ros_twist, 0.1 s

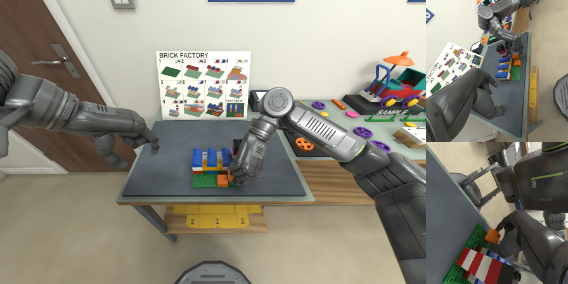R 409 -64 65, 10 50 -86, -100 3 -9, 16, tips 15 25 124, 15 67 125, 6 45 63, -10 43 56, -22 41 51. L 380 163 188, 1 0 -100, -59 81 -1, 32, tips 14 -14 124, 15 -79 125, 7 -44 74, -10 -40 66, -22 -39 60. Base. Head 0 34. Camera 183 1 436, 70 0 -72, 0 -100 0

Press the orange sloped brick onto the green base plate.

right_twist: {linear: {x: 0.000, y: 0.000, z: 0.000}, angular: {x: 0.00, y: 0.00, z: 0.00}}
right_gripper: {position: 0.000}
right_thumb: {thumb_x: 0.000, thumb_y: 0.000, thumb_z: 0.000}
right_index: {index_x: 0.000, index_y: 0.000, index_z: 0.000}
right_middle: {middle_x: 0.000, middle_y: 0.000, middle_z: 0.000}
right_ring: {ring_x: 0.000, ring_y: 0.000, ring_z: 0.000}
right_little: {little_x: 0.000, little_y: 0.000, little_z: 0.000}
left_twist: {linear: {x: 0.000, y: 0.000, z: 0.000}, angular: {x: 0.00, y: 0.00, z: 0.00}}
left_gripper: {position: 0.032}
left_thumb: {thumb_x: 0.000, thumb_y: 0.000, thumb_z: 0.000}
left_index: {index_x: 0.000, index_y: 0.000, index_z: 0.000}
left_middle: {middle_x: 0.000, middle_y: 0.000, middle_z: 0.000}
left_ring: {ring_x: 0.000, ring_y: 0.000, ring_z: 0.000}
left_little: {little_x: 0.000, little_y: 0.000, little_z: 0.000}
cmd_vel: {linear: {x: 0.000, y: 0.000}, angular: {z: 0.00}}
head: {pan: 0.00, tilt: 0.00}
